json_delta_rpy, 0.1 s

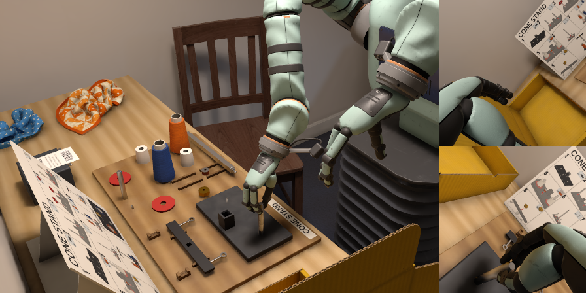R 503 23 106, 0 1 -100, 98 20 0, 6, tips 12 29 104, 20 47 104, 5 46 104. L 499 271 360, 0 0 -100, -100 0 0, 81, tips 13 10 103, 18 -89 104, 3 -90 105. Base. Camera 892 671 747, -36 -76 -54, -88 46 -6

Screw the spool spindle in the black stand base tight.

{"right": {"rotation": {"roll": 0.3, "pitch": 0.1, "yaw": -10.9}, "grip": 0.00}, "left": {"position": {"x": 0.2, "y": -0.4, "z": 0.0}}}
